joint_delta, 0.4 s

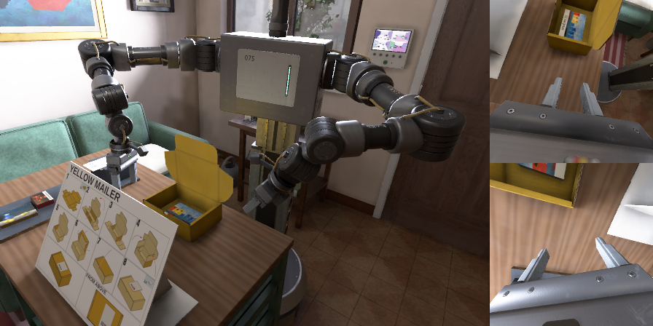R joints 90 54 -111 112 -63 -12 42, 485 -324 105, 10 4 -99, 96 25 11, 90. L joints 82 38 -94 110 -54 8 60, 476 125 159, -12 -57 -81, -98 20 0, 36. Torso joints 810. Base. Camera 1102 347 629, -83 -33 -46, -39 92 4

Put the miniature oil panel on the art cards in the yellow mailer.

R521521452345550519161500 L501500500501499501501500 T499 B500500500
